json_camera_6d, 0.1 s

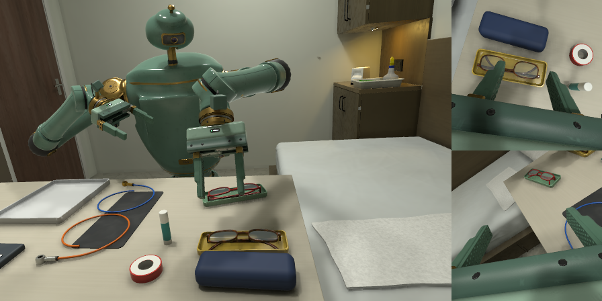R -262 -69 837, 87 45 -22, -43 44 -79, 110. L -9 71 512, 7 93 -35, -98 12 13, 62. Camera 318, -8 -95 -29
{"right": {"position": [-0.262, -0.069, 0.837], "rotation": [0.258, -0.774, -0.577, -0.427, 0.445, -0.787], "gripper": 0.110}, "left": {"position": [-0.009, 0.071, 0.512], "rotation": [-0.159, -0.341, -0.927, -0.985, 0.119, 0.125], "gripper": 0.062}}

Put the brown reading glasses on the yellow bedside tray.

{"right": {"position": [-0.262, -0.069, 0.837], "rotation": [0.259, -0.774, -0.577, -0.427, 0.444, -0.787], "gripper": 0.110}, "left": {"position": [-0.007, 0.033, 0.536], "rotation": [-0.160, -0.336, -0.928, -0.985, 0.119, 0.126], "gripper": 0.062}}
